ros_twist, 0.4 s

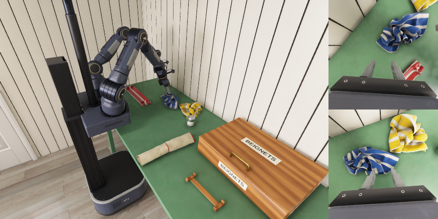R 535 -44 139, 29 -9 -95, -24 -97 2, 46. L 596 173 147, 6 -19 -98, -80 -60 6, 46. Base. Camera -165 -1113 794, 44 71 -55, 85 -53 -1

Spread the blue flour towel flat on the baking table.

right_twist: {linear: {x: -0.025, y: 0.058, z: -0.076}, angular: {x: -0.05, y: -0.22, z: -0.18}}
right_gripper: {position: 0.046}
left_twist: {linear: {x: 0.033, y: -0.034, z: -0.069}, angular: {x: -0.10, y: -0.10, z: -0.65}}
left_gripper: {position: 0.046}
cmd_vel: {linear: {x: 0.000, y: 0.000}, angular: {z: 0.000}}
